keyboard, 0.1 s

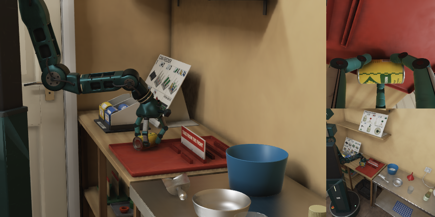R -46 551 1925, 1 100 -1, -96 0 -28, 57, tips 0 -31 152, 27 16 151, -43 25 153. Base. Camera 587, 0 22 98, 100 -1 0

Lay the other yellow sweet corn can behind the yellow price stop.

> r5 x19 middle 2 -1 -1
